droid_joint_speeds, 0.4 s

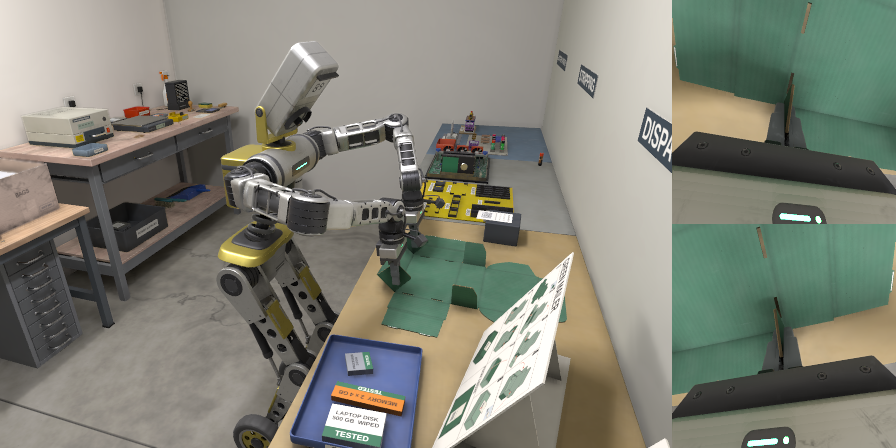R joints 96 34 -108 105 84 -72 72, 447 -117 867, 12 0 -99, 0 -100 0, 2. L joints 103 32 -116 104 89 -66 72, 448 118 867, 12 0 -99, -1 -100 0, 2. Torso joints 375. Base. Camera 700 -1183 1538, -34 84 -42, 93 37 -2

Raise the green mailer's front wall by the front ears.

[-0.15, -0.20, 0.14, -0.66, 0.69, -0.39, -0.57, 1.00, -0.19, -0.18, 0.16, -0.63, 0.70, -0.44, -0.61, 1.00, 0.000, 0.000, 0.000, 0.000]
